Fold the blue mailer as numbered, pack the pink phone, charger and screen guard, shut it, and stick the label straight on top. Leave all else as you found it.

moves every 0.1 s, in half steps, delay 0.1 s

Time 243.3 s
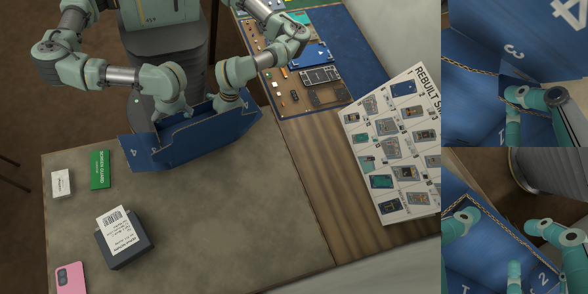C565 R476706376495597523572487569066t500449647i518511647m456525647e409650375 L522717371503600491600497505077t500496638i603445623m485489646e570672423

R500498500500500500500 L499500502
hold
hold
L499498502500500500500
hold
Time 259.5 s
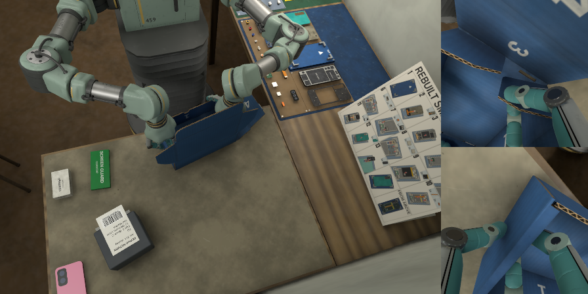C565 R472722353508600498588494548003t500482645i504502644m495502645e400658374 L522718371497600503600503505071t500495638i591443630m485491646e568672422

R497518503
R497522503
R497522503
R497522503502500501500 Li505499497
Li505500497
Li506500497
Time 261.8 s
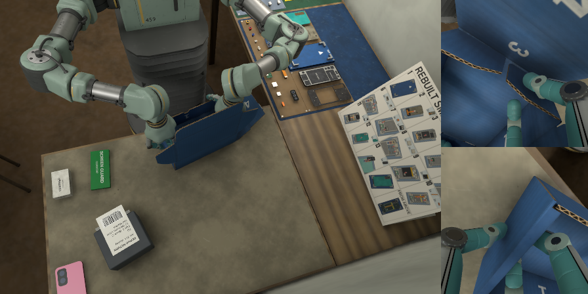C565 R472722353507600497588495548002t500483644i504502644m495502645e400658374 L522718371497600503600503505089t500520647i596444628m477487646e568672422

L496448507
L498414512
L501398517
L503416515
L502452510
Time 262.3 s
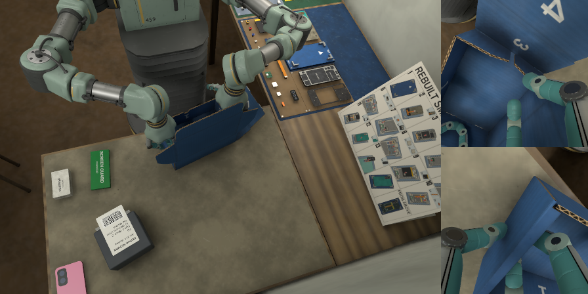C565 R472722353507600497588495548002t500483644i504502644m495502645e400658374 L522704373497600502600503505088t500520647i596444628m477487646e568664422

L499484504
Li502500498
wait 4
L498498499
hold
hold
hold
Lt500503499i493504507m503502500
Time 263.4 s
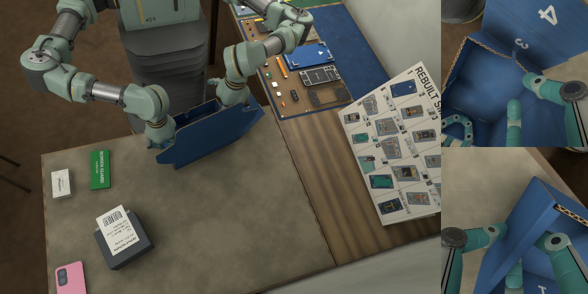C565 R472722353507600497588495548002t500483644i504502644m495502645e401658374 L522700373497600503600503505088t500520647i595445629m477487646e568659423

Li488507510
Li486508511
L500500500i486508510
Li485508508
Li485509507
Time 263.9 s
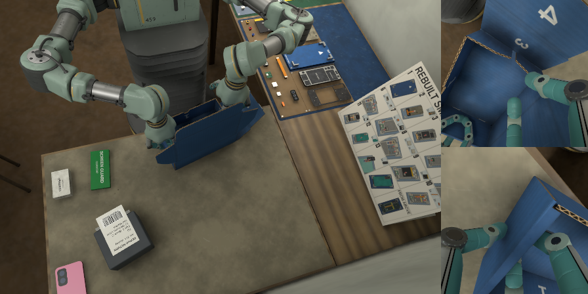C565 R472722353507600497588495548002t500483644i504502644m495502645e401658374 L522700373497600503600503505076t500522646i580454641m480488646e568659423

Li485509507
Li485509505
Li484509504
Li484509503
Li484509502
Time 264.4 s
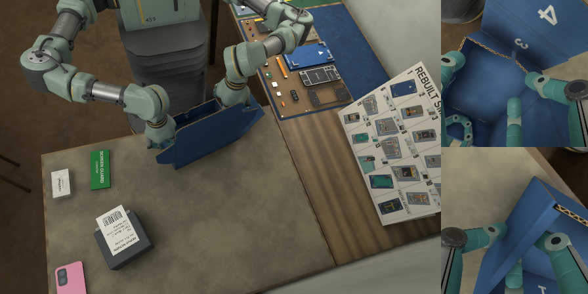C565 R472722353507600497588495548002t500483644i504502644m495502645e401658374 L522700373497600503600503505058t500522646i558467649m480488646e568659423

Li484509501
Li484509500
Li484509499
Li485509498e499488502
Li485509497e497474503
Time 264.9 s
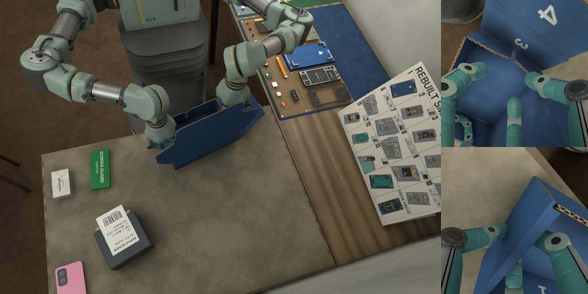C565 R472722353507600497588495548002t500483644i504502644m495502645e401658374 L522700373497600503600503505041t500522646i535480650m480488646e568659423

Li487507496e499456510
Le498452512
Le497450513
Li498501500
hold
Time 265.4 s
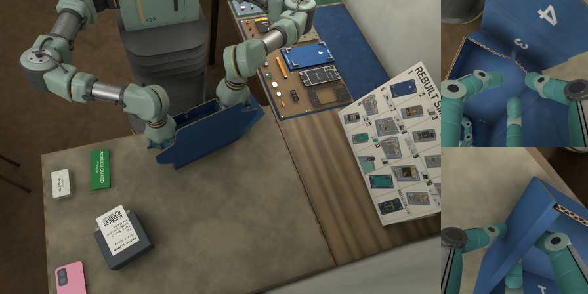C565 R472722353507600497588495548002t500483644i504502644m495502645e401658374 L522700373497600503600503506030t500522646i520488646m480488646e568649426

hold
hold
L499480523493492518500t500499500i498502500m502501500
L501462545487484536500i497502499m503502499
L518454562481476553500t500493498i490506496m510506496
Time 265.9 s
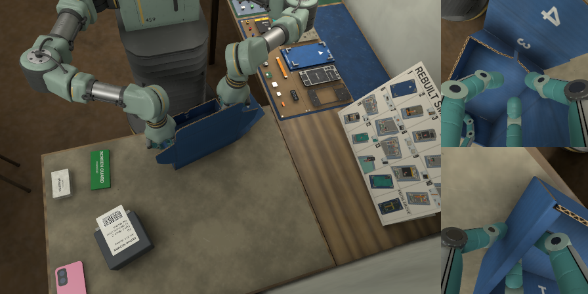C565 R472722353508600497588495548002t500483644i504502644m495502645e401658374 L521699375492600500599508508028t500522646i519489647m481489646e569650427

L539458565479474558500t500499500i497502499m502501499
L564472560476472561500t500494498i492505497m507504497
L584484556475472563500t500501501i501499501m498499501
L598492552475472563500t500501501i504498502m497498502e586588668
L602498550478472563500e563576672
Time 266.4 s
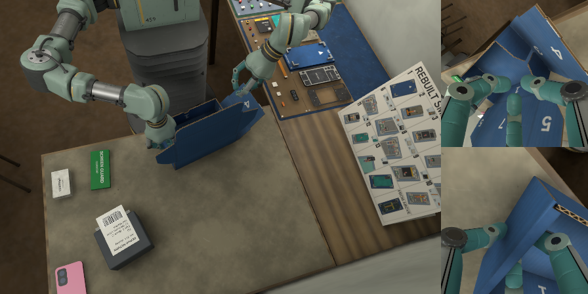C565 R472722353507600497588495547002t500483644i504502644m495502645e400658374 L532691388451584478582553521015t500518645i512493644m487492644e593666452

L597508546480474557500e544558664
L588524541483478548500
L569552530487486531500
L548568517493492518500
L525558508
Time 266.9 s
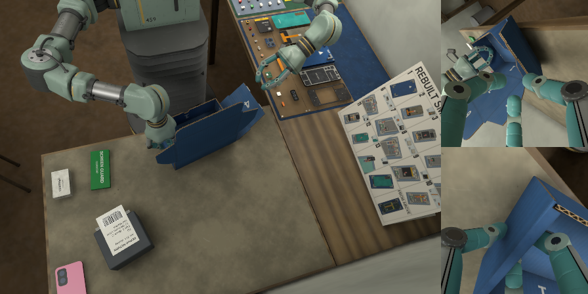C565 R472722353507600497588495547002t500483644i504502644m495502645e400658374 L552696396430558458553581523023t500519646i517491647m483490646e603679486

hold
hold
L497500500
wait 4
L496498499
hold
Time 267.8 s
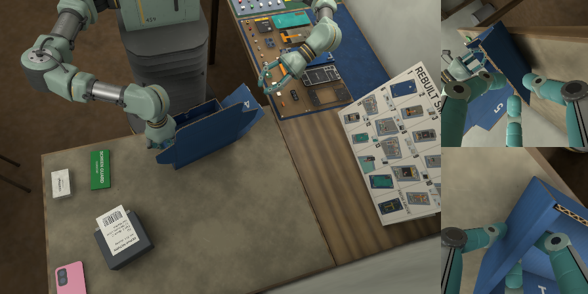C565 R472722353507600497588495547002t500483644i504502644m495502645e400658374 L554702397429556457551582523023t500519646i517491647m483490646e603681491

hold
hold
L494518498
L490540497
L487556494
L485556493
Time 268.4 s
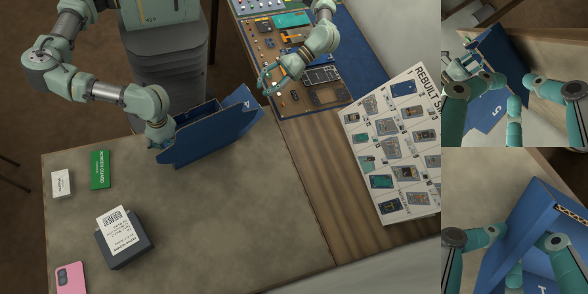C565 R472722353507600497588495547002t500483644i504502644m495502645e400658374 L553705397429556457552582523023t500519646i517491647m483490646e603682490

L475542486
L462522480
L451492474
L445468472500500497500
L445452472501500496500
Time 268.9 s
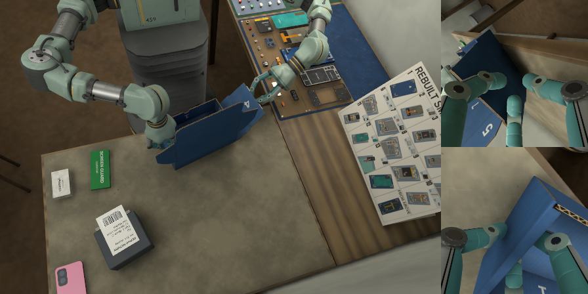C565 R472722353507600497588495547002t500483644i504502644m495502645e400658374 L546712393429556458552582523023t500519646i517491647m483490646e602685485

L444448470502500494500
L441452468504500495500
L435462465502498494500
L432472463502498494500
L432480463502500494500
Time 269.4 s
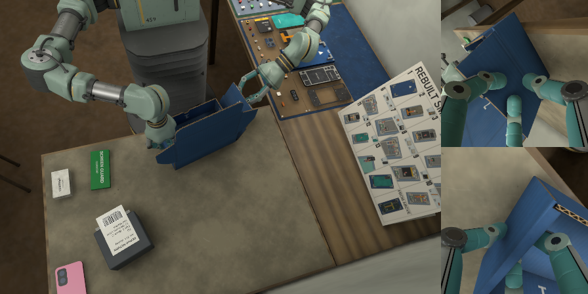C565 R472722353507600497588495547002t500483644i504502644m495502645e401658374 L535703386431560458554580525023t500519646i517491647m483490646e601684474

L439492466504500495500m499500501
L450506473504500493500
L460520479505498491500
L468528486506498490500
L479530490507498485500i501499500
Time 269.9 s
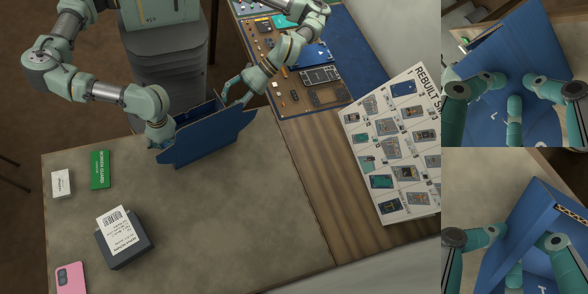C565 R472722353507600497588495547002t500483644i504502644m495502645e401658374 L522703380435564460558577527023t500519646i517491646m483490647e597683461

L488528495510500482500
L494520498i502500501
Li503501501
hold
Lt500501501i504503502
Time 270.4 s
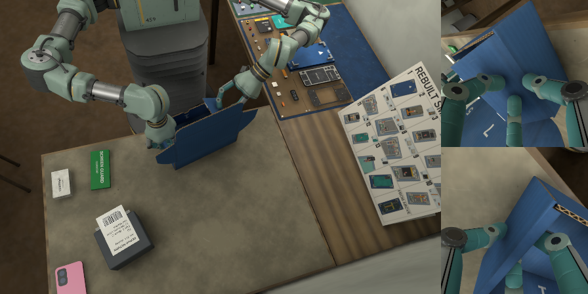C565 R472722353507600497588495548002t500483644i504502644m495502645e401658374 L520707379441571463565570531023t500519646i515487646m482490647e595681456

Lt500502501i504504502
L497506500501500498500m500500499
Li505505501
Li505506501
Lt500503501
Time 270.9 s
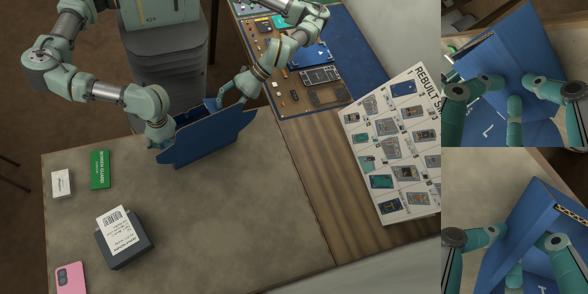C565 R472722353507600497588495547002t500483644i504502644m495502645e401658374 L520707379441572463565569531023t500519646i516487647m483490646e595681456

L497506500503500497500i505506501
L494512498507498485500i505505501
L490520497516498472500t500503501i505505501
L488530495520498462500i505505501
L488536495522498459500
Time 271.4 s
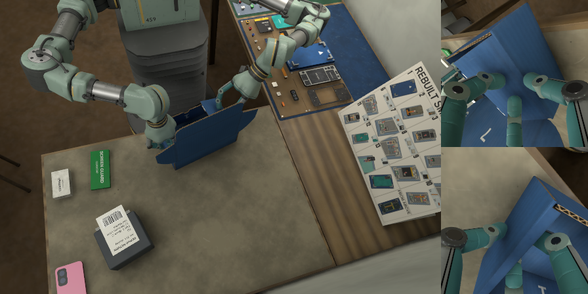C565 R472722353507600497588495547002t500483644i504502644m495502645e401658374 L520709378446577465569564534025t500521647i517489647m483490646e593679452

L490540497524498457500t500500501i505506500
L490538497524498457500t500499500i505506500
L493538496524498457500t500498500i504507500
L494534498524498457500i503508500
L494532498524496457500t500497499m500501501
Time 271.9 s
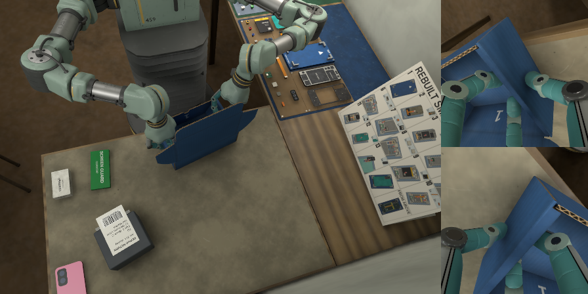C565 R472722353507600497588495548002t500483644i504502644m495502645e401658374 L518716377474594479584533544028t500523648i520489647m483489646e584669438

L494528498524496460500t500497499i501507500
L497522500516498472500i500507499
Lt500496499i499508499
Lt500495498i499509498
Li498510498m500503500
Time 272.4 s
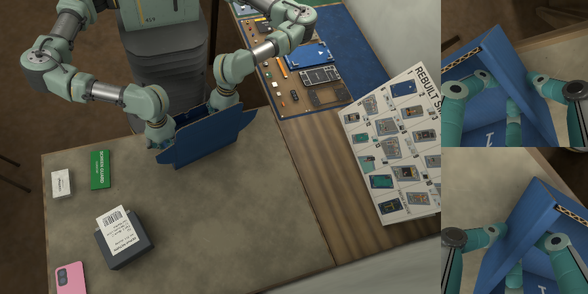C565 R472722353508600497588495548002t500483644i504502644m495502645e401658374 L518720377498600492588506548029t500523648i520487648m482488647e573661427

Lt500494498m500503499
Lt500496499i494509498m504505499
Lt500498499i493506498m505505499
hold
L505510504i493506498m505505499
Lm506506499
Lt500499500m501504499
Li494507499
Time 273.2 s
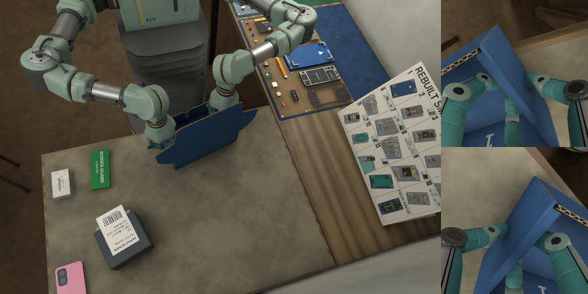C565 R472722353508600497588495548002t500483644i504502644m495502645e401658374 L518720377498600491588506548026t500523647i516487648m485487648e573661427

hold
Li494508498
Lt500498499i493509498
Li493509498
hold
Li492510497
Li492511497
Li491511497
Lt500494498i491512494m506507497
Lt500485493i480518485m518513489
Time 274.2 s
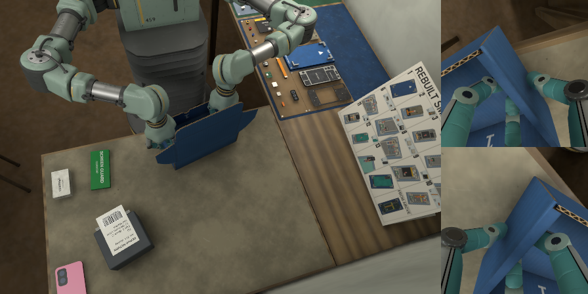C565 R472722353508600497588495548002t500483644i504502644m495502645e401658374 L518721377498600492588506547024t500524647i511487650m484488648e573661427

Lt500476488i470524474m528519480
Lt500474486i471524473m528520478
Lt500474486i478524478m521520482
Lt500475487i476522476m522518481
L503502503t500477488i476519477
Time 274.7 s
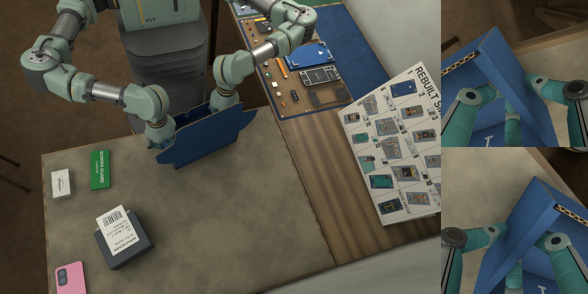C565 R472722353508600497588495548002t500483644i504502644m495502645e401658374 L518721377498600492588505548007t500519645i503494645m492494643e573661427

L502502501t500480489i477515479m521511484
L500502500t500480489m521511484
L500506500
L500510500
L500516500
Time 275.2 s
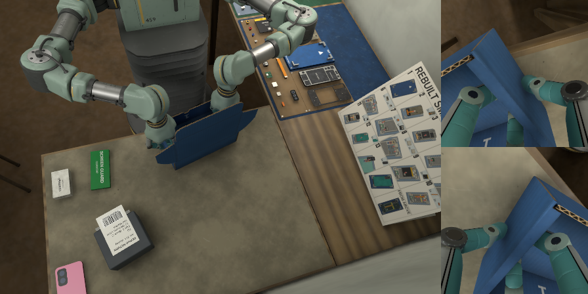C565 R472722353507600497588495548002t500483644i504502644m495502645e401658374 L519722378499600492588505548003t500517644i503497644m493497642e573662427

L500520500
L500524500t500481490
hold
hold
R495512509503504500500 L499512502503506500500
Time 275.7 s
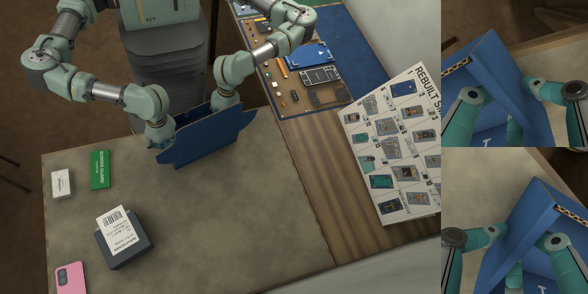C565 R472722353508600496588495548002t500483644i504502644m495502645e401658374 L519722378499600491588505548003t500516644i503497644m493497642e573662427

R490502518503508500500 L496504502503512500500
R480502536503516500500 L493502505502518501500e498494499
R473502550502524501500 L489502507502524501500i477515479
R468502559502530501500 L488502508499526502500
R468502562503528500500 L489504509500526500500
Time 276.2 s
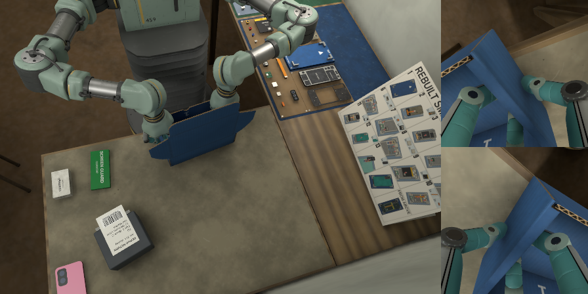C565 R469722358507600496592495538002t500483644i504502644m495502645e397658374 L518722378498600493593504537003t500517644i503497644m493497642e573660427

R478502544501520498500 L491504508499518502500
L495504506502510501500
hold
hold
hold
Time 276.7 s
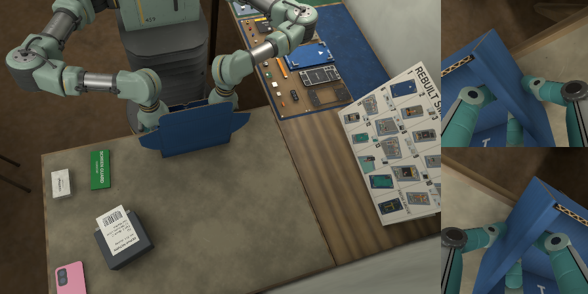C565 R466722364507600496596495528002t500483644i504502645m495502645e392658375 L517722378497600493596505528003t500517644i503497644m493497642e573660427

B502500500
B508500500
B517500500
B526500500
B534499500
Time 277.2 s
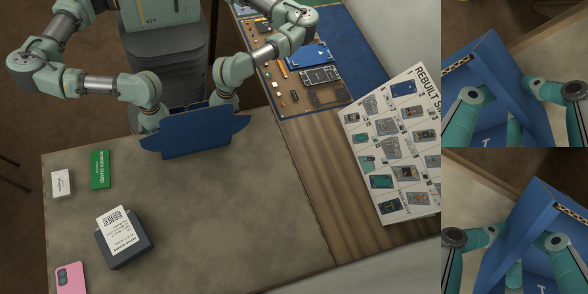C565 R467722361507600496596495528002t500483644i504502645m495502645e393658372 L518722375497600493596505528003t500517644i503497644m493497642e574660424

B540499500
B546499500
B550499500
B552499501
B552500501
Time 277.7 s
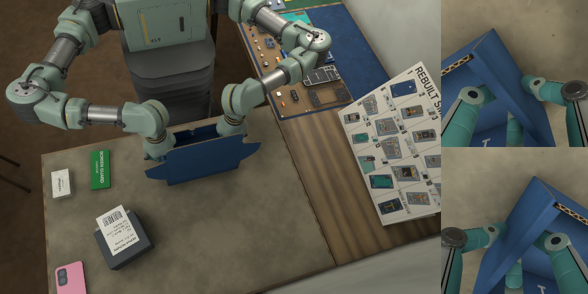C565 R473722338507600496596495528002t500483644i504502645m495502645e399658351 L524722352497600493596505528003t500517644i503497644m493497642e579660402

B551500500
B549499500
B545499500
B540499500
B533499500
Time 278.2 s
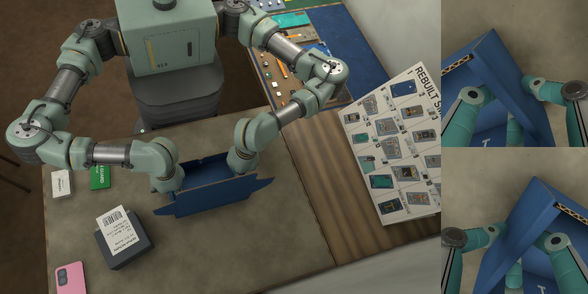C565 R480722313507600496596495528002t500483644i504502645m495502645e406658325 L531722327497600493596504528003t500517644i503497644m493497642e586660377

B525500500
B517500500
hold
R500502503500500500500
R497502503
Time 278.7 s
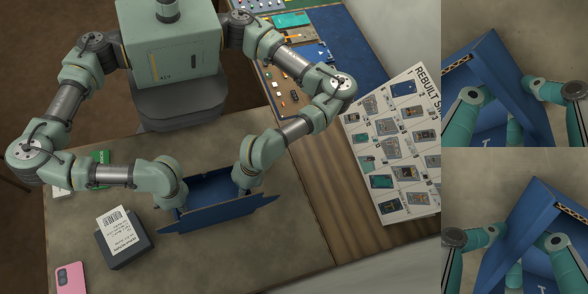C565 R483722303507600496596495528002t500483644i504502645m495502645e409658314 L534722317497600493596505528003t500517644i503497644m493497642e590660366

hold
hold
R500500500 L500500500500500500500
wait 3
Rt500519490i475486479m525486479 Lt500482490i477514480m520511485
Rt500509496i487493491m513493491 Lt500491496i488507492m510505494
Rt500499500i501500500m499500500 Lt500501500i501500500m499500500
Rt500498500i503501500m498501500 Lt500502500i502499500m498499500
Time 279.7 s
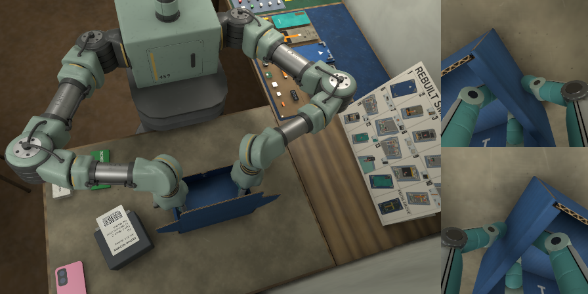C565 R483722303507600496596495528003t500482644i505502645m494502645e409658314 L533722318497600493596504528004t500517644i503497644m493496643e589660366

Rt500497500i504501500m496501500 Lt500503500i504499500m496499500
Rt500497500i504501500m496501500 Lt500503500i504499500m496499500
R499498502t500492501i512506501m488506501 Lt500506501i511495501m491496502
Rt500492501i516509501m485509500 Lt500506501i516492501m489494503
Rt500495501i515509501m485509500 Lt500504501i517492501m489493503
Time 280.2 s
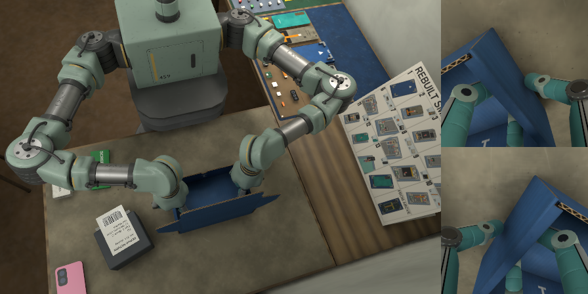C565 R483722303507600496596495528025t500474645i515508646m484508646e409658314 L534722317497600493596505528022t500524645i513492645m484492644e590660366

Rt500501501i507504501m493505501 Lt500500501i509496501m494496502
Rt500504501i501501501m499501501 Li503499501m498498501
Rm502499501 Li499500501
Rm503499500
Ri499500500
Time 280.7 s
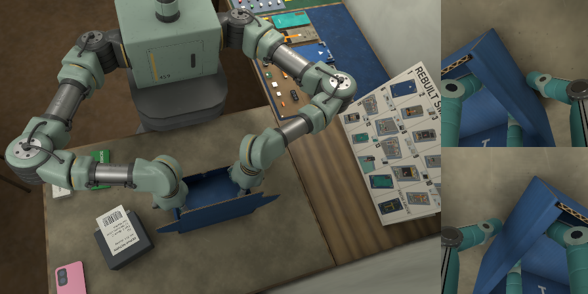C565 R483722303507600496596495528033t500476646i522512647m478512647e409658314 L534722318497600493596505528033t500524646i522488646m479488646e590660366

Rm501500500
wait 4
L500496503
R499498502 L502496504
hold
hold
hold
R499464502t500495500i504502500m496503500 L499482502
R497432503t500486500i511507500m488507500 L499464502
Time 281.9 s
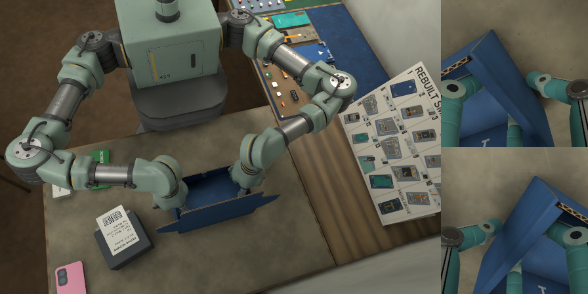C565 R483722303507600496596495528032t500476647i521512647m479512647e409658314 L534722318497600493596505528033t500524646i521488647m479488646e590660366

R498400506t500479500i518511500m481511500 L497444503
R495394512t500474500i523513500m477513500 L499434504
R487414518500504500500t500473500i525514500m476514500 L498428506
R473446519500510500500t500477500i523513500m477513500 L498428509
R438476508502526501500t500484499 L495440515
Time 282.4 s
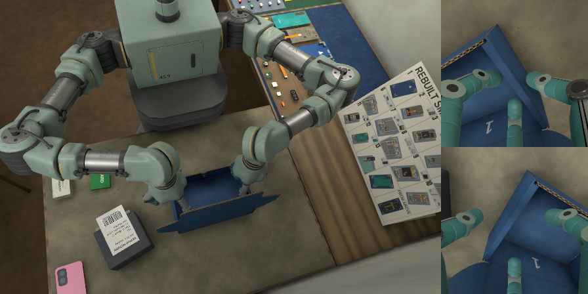C565 R482704305507600496596494527086t500448647i544525647m456525647e408647316 L534711318497600493596505528033t500524646i521488647m479488646e589653367

R401488489503544500500i508505499 L496454517
R372496472504560501500t500496500 L499470520
R358498463506566500500 L506480521
R357500454507570501500 L523488525
R362500443506572502500 L543490526
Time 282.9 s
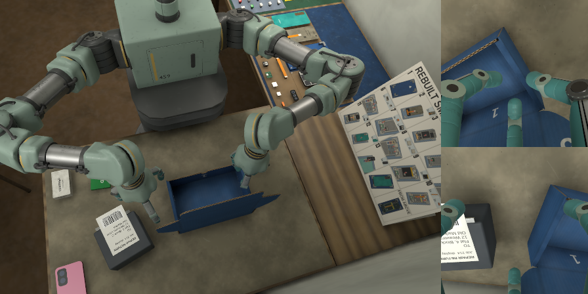C565 R461701302505600496600494494121t500431647i559534647m441534647e390648322 L534702321497600493596505528033t500524646i521488647m479488646e590647370

R378500422505574504500 L563492528
R393498403505574504500 L576492528
R407498387503572503500 L584494527
R415498378503570503500 L587494527
R419498373502570504500 L584496527
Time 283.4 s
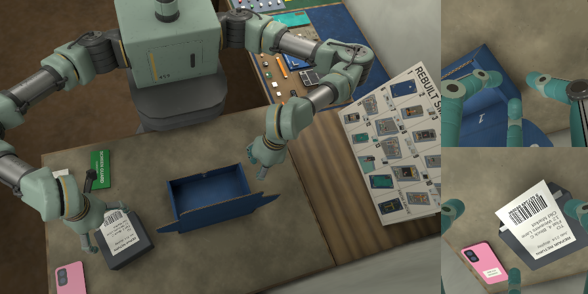C565 R432702281503600499578497437121t500431647i559534647m441534647e378651327 L549700327497600493596505528033t500524646i521488647m479488646e601648383

R423500374502570504500 L582494528
R430506382500564503500 L576494525
R438518397500556503500 L568494522
R457540427500540503500 L558496518
R477558456499524502500 L547496516
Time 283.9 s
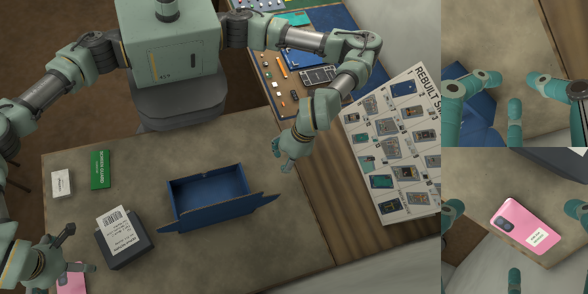C565 R415704254501600501538500408121t500431647i559534647m441534647e392653320 L566699332497600493596505528033t500524646i521488647m479488646e608649395

R490568481 L541496514
R495562496 L534496513
R499540502499500502500 L521496510
hold
hold
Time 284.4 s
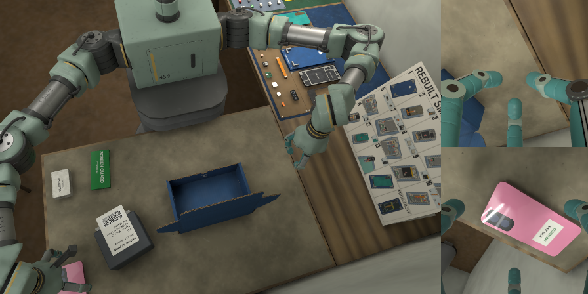C565 R413716250500600501531501405121t500431647i559534647m441534647e392660318 L574699335497600493596505528033t500524646i521488647m479488646e610650399

hold
hold
R500516506t500505500i497498500m502499500
R500534506t500513500i490494500m509495500
R499548507i490494500
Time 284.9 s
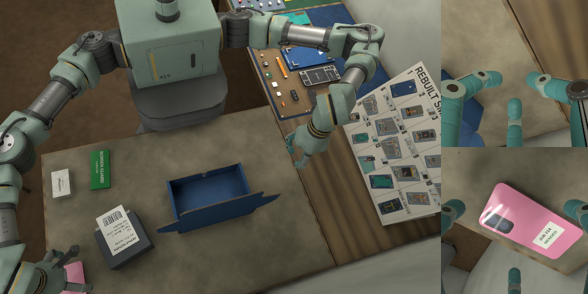C565 R413718250500600500532500405118t500433647i558534647m441534647e392660318 L574699335497600493596505528033t500524646i521488647m479488646e610650399

R500546506i490494500m509495500
R499538504t500504500i490494500m509495500
R500528503t500503500i490494500m509495500
Rt500504500i490494500m510494500
R499508504t500507500i500501500m510494500
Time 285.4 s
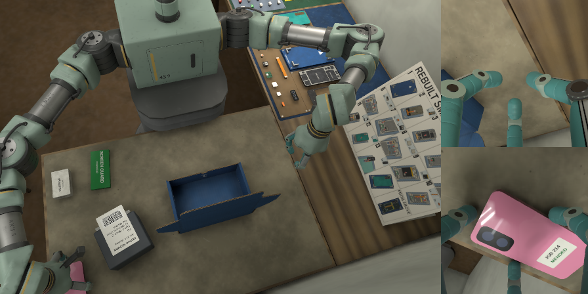C565 R413727251500600500532500405090t500445647i544525647m453527647e391666318 L574699335497600493596505528033t500524646i521488647m479488646e610650399

Rt500508500 L500498500
Rt500503500m504498500
R499508504t500502500i493496500m505497500
Rt500511498i481489497m516491497
Rt500520496i470483492m526485493
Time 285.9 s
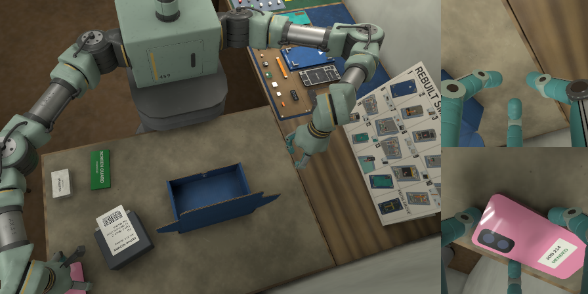C565 R413727251500600499532499405083t500450647i544525646m457524647e391666318 L574699335497600493596505528033t500524646i521488647m479488646e610650399

Rt500522495i469483491m530484491
Rm529485492
Rt500520496
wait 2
R496474505
R496440505502498501500
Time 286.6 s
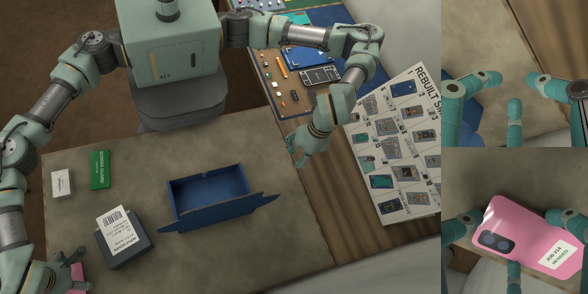C565 R414727251500600499532499405078t500453646i541523646m459523646e391666318 L574699335497600493596505528033t500524646i521488647m479488646e610650399

R499400504500486500500
R505384510500472500500
R515396529500462500500
R529422549500456500500m530486492
R546452579500450500500
